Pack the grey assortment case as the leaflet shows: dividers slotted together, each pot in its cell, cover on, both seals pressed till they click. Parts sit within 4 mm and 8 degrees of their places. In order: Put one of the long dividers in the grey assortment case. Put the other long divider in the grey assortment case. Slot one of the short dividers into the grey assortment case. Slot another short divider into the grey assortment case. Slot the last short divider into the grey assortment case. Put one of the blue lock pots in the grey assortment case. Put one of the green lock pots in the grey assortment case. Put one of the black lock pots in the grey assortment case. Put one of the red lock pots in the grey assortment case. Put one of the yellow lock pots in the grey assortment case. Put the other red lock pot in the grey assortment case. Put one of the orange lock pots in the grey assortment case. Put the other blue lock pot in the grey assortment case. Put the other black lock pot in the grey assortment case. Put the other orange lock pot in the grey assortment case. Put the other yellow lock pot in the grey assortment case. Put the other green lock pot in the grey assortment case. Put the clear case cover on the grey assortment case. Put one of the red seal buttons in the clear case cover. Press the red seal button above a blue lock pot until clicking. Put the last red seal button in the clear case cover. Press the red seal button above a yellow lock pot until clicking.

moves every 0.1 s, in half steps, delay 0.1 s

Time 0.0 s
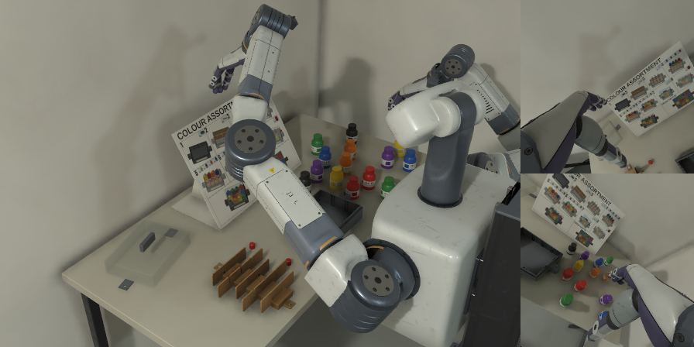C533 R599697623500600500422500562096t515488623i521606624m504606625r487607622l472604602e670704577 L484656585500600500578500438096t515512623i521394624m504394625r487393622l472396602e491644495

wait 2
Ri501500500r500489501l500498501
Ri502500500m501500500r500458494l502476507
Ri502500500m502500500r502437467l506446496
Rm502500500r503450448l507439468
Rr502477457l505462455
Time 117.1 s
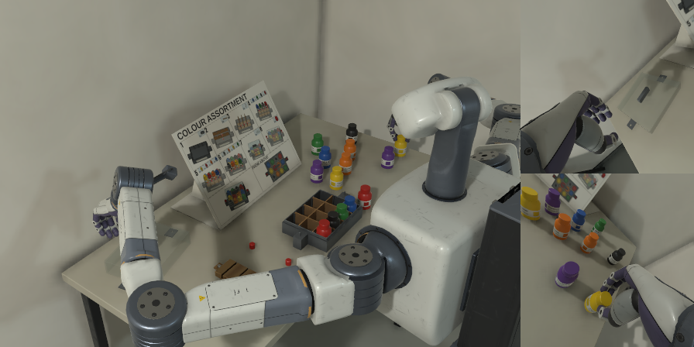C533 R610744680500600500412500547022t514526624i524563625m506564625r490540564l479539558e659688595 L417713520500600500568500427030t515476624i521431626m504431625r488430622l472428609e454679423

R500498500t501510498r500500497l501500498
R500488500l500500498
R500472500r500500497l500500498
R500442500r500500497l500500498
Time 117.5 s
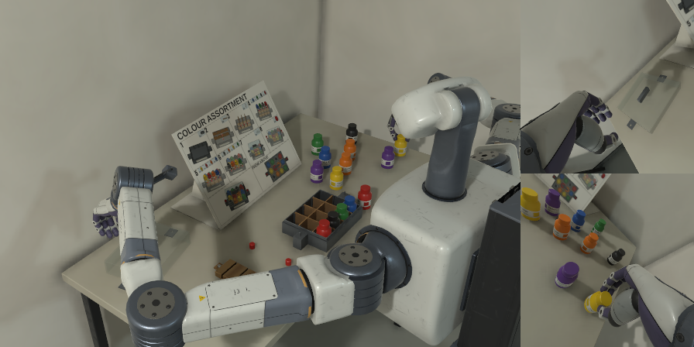C533 R610743680500600499412500547022t514526624i524563625m507564625r490540561l479539555e659688595 L417713520500600500568500427030t515476624i521431626m504431625r488430622l472428609e454679423

R498418499
R491400490500498500500r500501498l500501498
R479400476501496498500
R458424450500488496500t502512497i499493498m499495498r499501498l500501498
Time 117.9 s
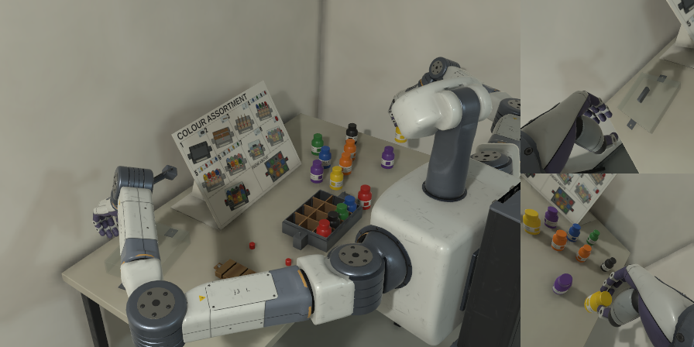C533 R608725678500600500411500546022t514526624i524563625m507564625r491541558l479540553e661683595 L417713520500600500568500427030t515476624i521431626m504431625r488430622l472428609e454679423

R439458427499480493500t502514497i499492498r499501499e522482488
R426486411497476492500m500494498l500501499
R424496408497476492500i498492498r500502499l500501499
R422502407497476492500
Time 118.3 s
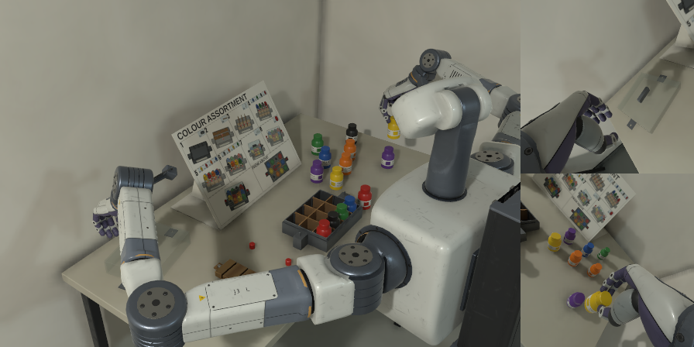C533 R598720666505600500406504535022t514527624i525563626m506564625r490541557l478541551e664681593 L417713520500600500568500427030t515476624i521431626m504431625r488430622l472428609e454679423

R422502407499476493500
R424500408498476495500
R422498405498476495500t502510498i499494498m500496498
R424500408497476492500i499493498
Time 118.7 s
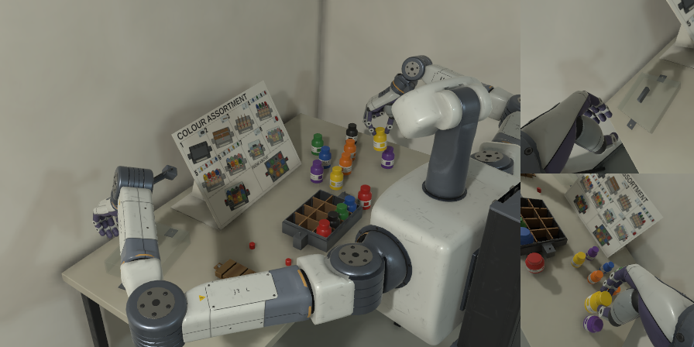C533 R583720648509600500402509520022t515527624i524563626m507564625r490543556l478542551e664681593 L417713520500600500568500427030t515476624i521431626m504431625r488430622l472428609e454679423

R422500407497476492500i499494498
R422500407497476492500t501510498e466498520
R424500408498478495500e461496521
R422500407499478493500e453496524
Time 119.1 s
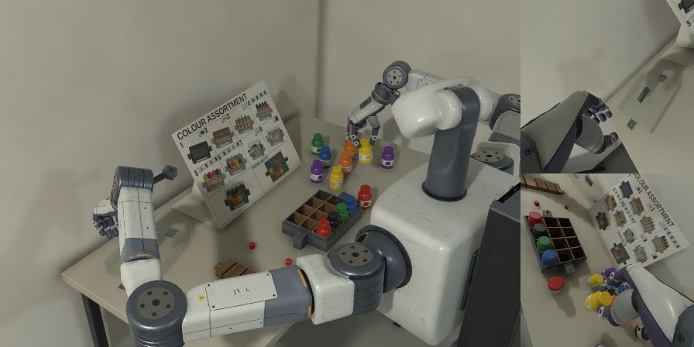C533 R567720628515599500401515503022t515526624i524563625m507563625r490543556l478542551e657681597 L417713520500600500568500427030t515476624i521431626m504431625r488430622l472428609e454679423

R424500408499476493500
R422500407497476492500
R424500408496476494500
R429500414498478495500
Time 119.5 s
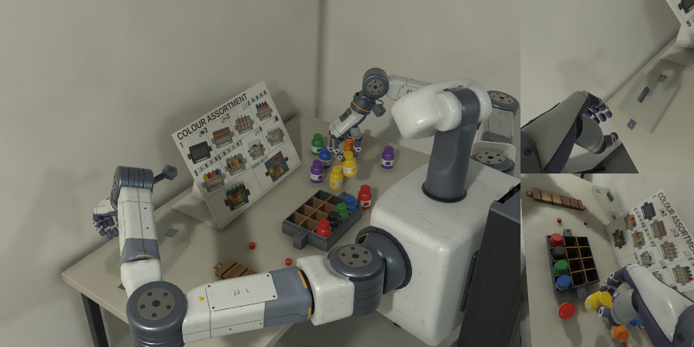C533 R553720610520598502403520487022t515526624i524563625m507563625r490543556l478542551e646682602 L417713520500600500568500427030t515476624i521431626m504431625r488430622l472428609e454679423

R437502422498480495500
R455510447500488496500
R475518470499494497500
R493520491
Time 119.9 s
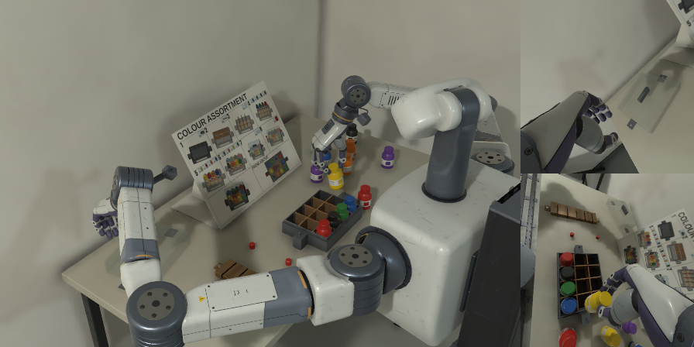C533 R544722599522597504405523478022t515526624i524563625m507563625r490543556l478542551e636683604 L417713520500600500568500427030t515476624i521431626m504431625r488430622l472428609e454679423

R499514497
hold
R500502500
hold
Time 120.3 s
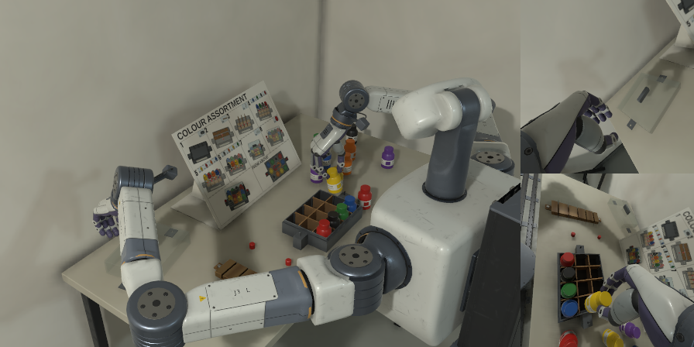C533 R543724599522597503405522478022t515526624i524563625m507563625r490543556l478542551e636684604 L417713520500600500568500427030t515476624i521431626m504431625r488430622l472428609e454679423

hold
hold
R506516502498500499500
R508532501497500497500
R508544501
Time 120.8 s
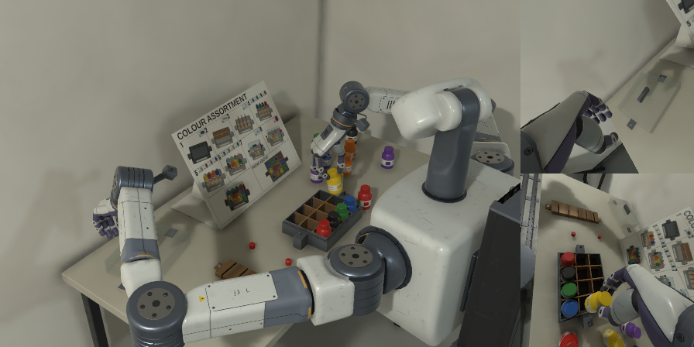C533 R544725599523597503405523478022t515526624i524563625m507563625r490543556l478542551e636684604 L417713520500600500568500427030t515476624i521431626m504431625r488430622l472428609e454679423

R504540500m499497499
R502532501
R498522499
R494512500e496500500
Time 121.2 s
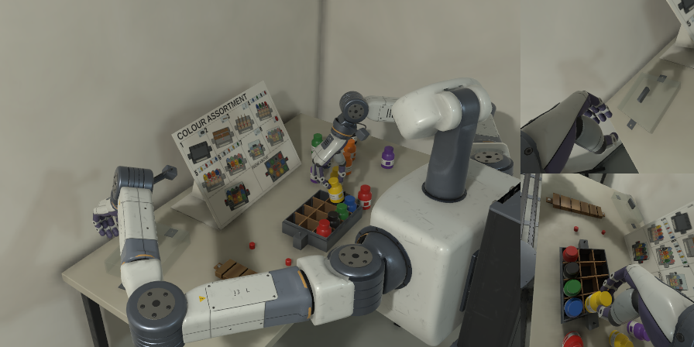C533 R545732599524597502405523477022t515526624i524563625m506563625r490543556l478542551e637687604 L417713520500600500568500427030t515476624i521431626m504431625r488430622l472428609e454679423

R488508497e490494502
R490506498e493498501
R496510498499500502500e504502500
R510514502499500513500
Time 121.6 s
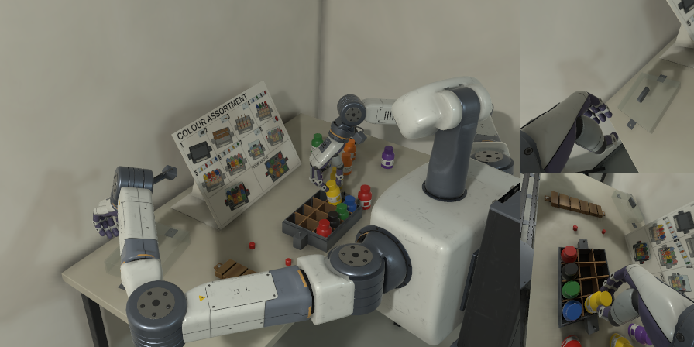C533 R543734599524597502405523477022t515526624i524563625m506563625r490543556l478542551e636686604 L417713520500600500568500427030t515476624i521431626m504431625r488430622l472428609e454679423

R523524503496500524500
R529530503495500533500
R526532504494500534500t500510498
R516528502497500523500
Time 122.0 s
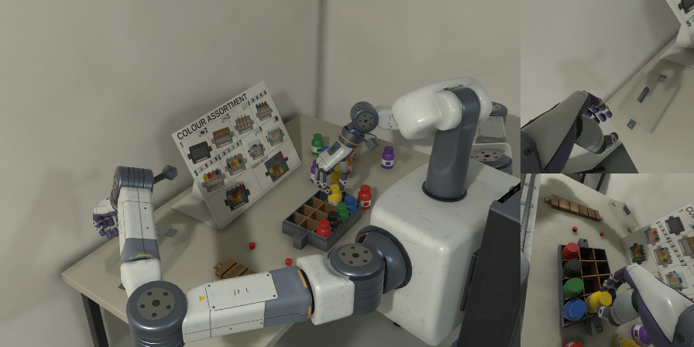C533 R547739599509600500403508477022t515526624i524563625m506563625r490543556l478542551e645689601 L417713520500600500568500427030t515476624i521431626m504431625r488430622l472428609e454679423

R506522500498500510500
R500516500
R499512502
hold
